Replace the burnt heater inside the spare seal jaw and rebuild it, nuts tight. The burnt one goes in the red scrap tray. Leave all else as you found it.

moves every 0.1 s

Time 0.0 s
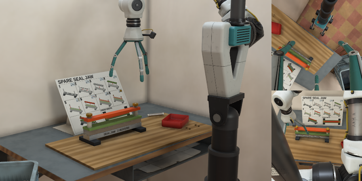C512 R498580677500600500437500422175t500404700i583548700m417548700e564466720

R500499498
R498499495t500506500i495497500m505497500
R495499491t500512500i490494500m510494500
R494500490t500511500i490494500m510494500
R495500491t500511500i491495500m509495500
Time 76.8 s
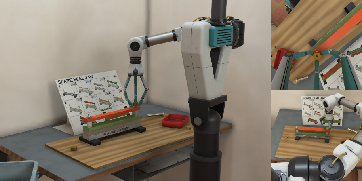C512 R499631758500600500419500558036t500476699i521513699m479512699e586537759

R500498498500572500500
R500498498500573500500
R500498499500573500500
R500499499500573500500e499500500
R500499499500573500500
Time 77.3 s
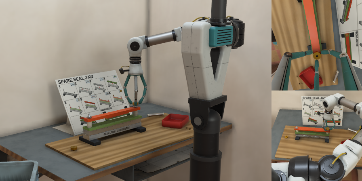C512 R499631757500600500494500600037t500475699i521513699m478512699e586537759

R500499498501573500500
R500499498501574500500
R500499498501574500500e499500500
R500498499500574500500
R500498499500573500500
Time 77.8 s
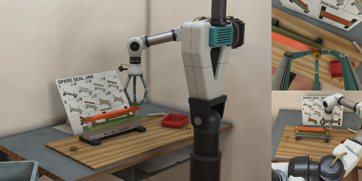C512 R499631757500600500587500549037t500475699i521513699m478512699e585537759

R500498499500573500500
R500499499501573500500e499500500
R500499499501573500500
R500499499501573500500
R500498498500573500500
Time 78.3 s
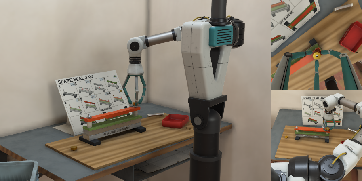C512 R499631758500600500588500453037t500475699i521513699m478512699e585536759

R501498499500574500500e500500500
R501498499500574500500
R500499499501574500500
R500499498501573500500e499500500
R500499498500573500500
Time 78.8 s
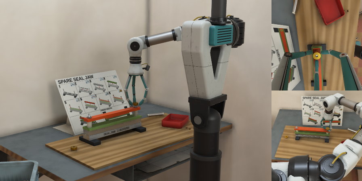C512 R499631758500600500507500400037t500475699i521513699m478512699e586536759

R500498498500573500500
R501499498500573500500
R501499498500573500500
R501499498500571500500t500502500i498498500m502499500
R500498498500558500500t500505500i496497500m504498500
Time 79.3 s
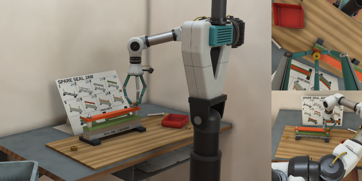C512 R499631758500600500420500440036t500476699i521512699m479512699e586537759

R500498498500542500500
R500499498500524500500t500504500i497498500m504498500
Rt500504499i494497499m505497499
Rt500509497i488494496m511493496
Rt500510497i488494496m512492496
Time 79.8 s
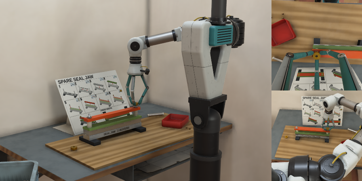C512 R499631758500600500403500474025t500481699i516509699m483510699e586537759

Rt500510497i487493495m514491495
hold
R500498499500488500500
R500498499500466500500m513491495
R500498499500445500500
R500498499500432500500e498495500
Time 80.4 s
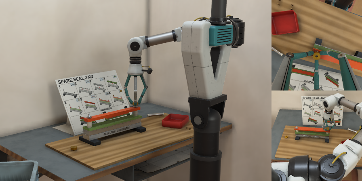C512 R499631758500600500414500449024t500482699i515509699m483509699e586537759

R500498499500427500500
R500498499501426500500i489491496m514493496
R499498499500426500500
R499498498500426500500
R499499498500425500500e499501500
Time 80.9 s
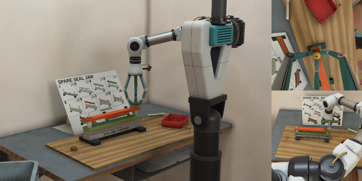C512 R499631758501600500507500400024t500481699i516509699m484510699e585536759

R500499498500425500500
R500498498500425501500
R500498498500425500500i487493495m512492495
R500499498500425500500e500501500
R500499498500425500500
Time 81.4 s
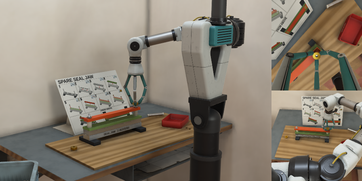C512 R499631758501600500589500455024t500481699i516509699m484509699e585536759

R499499497500426500500
R500499497500426500500
R500498497500426500500t500511496i485490494m515491494
R500498497500425500500t500513496i483489493m517490493e502500501
R500498497499425500500t500514495i481488492m519489492
